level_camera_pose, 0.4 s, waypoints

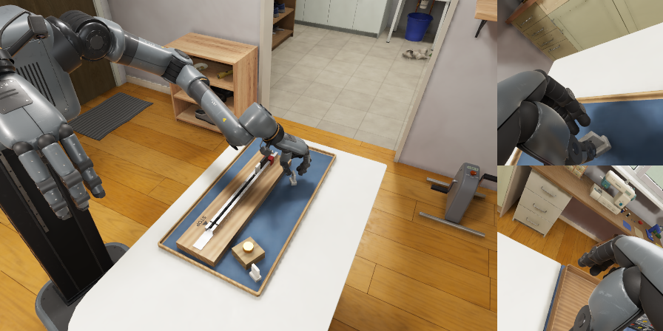R -245 305 337, 0 100 0, 76 0 -65, 96, tips 17 -13 122, 29 106 123, 6 107 125, -18 107 121. L 140 683 769, 6 100 2, -98 6 -16, 18, tips 17 -29 124, 25 -64 125, 6 -64 125, -13 -40 66. Base. Camera 1541, 0 65 76, 100 0 0
R439576334500600500576500435096t500500500i500500500m500500500r500500500 L535671442506600502402506484018t500500500i500500500m500500500r500500500 B500500500

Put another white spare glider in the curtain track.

L535675443506600502402506484018m500501500r500500499
